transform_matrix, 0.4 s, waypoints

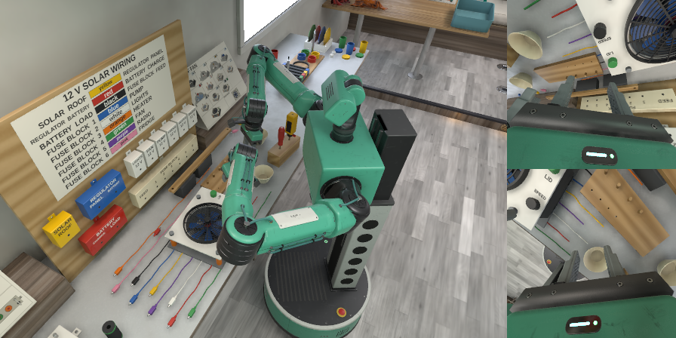R 375 -171 208, 16 7 -99, 38 -92 0, 42. L 439 -22 213, 23 -41 -88, 87 49 1, 58. Base. Camera 398 904 1160, -3 -71 -70, -100 4 1
right matrix: 0.909 0.385 0.158 0.375 0.379 -0.923 0.067 -0.171 0.171 -0.001 -0.985 0.208; gripper: 0.042
left matrix: -0.426 0.874 0.233 0.439 0.773 0.486 -0.409 -0.022 -0.471 0.006 -0.882 0.213; gripper: 0.058
base: 0.000 0.000 0.000

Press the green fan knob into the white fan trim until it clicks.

right matrix: 0.909 0.384 0.158 0.375 0.379 -0.923 0.066 -0.171 0.171 0.000 -0.985 0.208
left matrix: -0.426 0.876 0.226 0.402 0.775 0.482 -0.407 -0.011 -0.466 0.001 -0.885 0.242
